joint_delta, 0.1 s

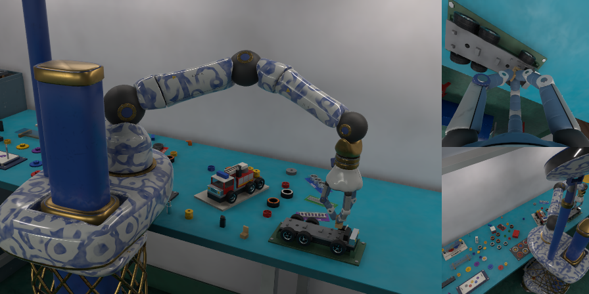R joints 53 71 -59 70 59 70 -15, 142 -576 93, 0 1 -100, -11 -99 -1, 2, tips 0 -12 146, 7 4 145, -7 3 145. Torso joints 587. Base. Camera -1038 -637 757, 88 29 -39, 33 -94 2

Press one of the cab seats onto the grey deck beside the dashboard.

R506504504491500504498498t500515491i495489495m505489495 B500500500
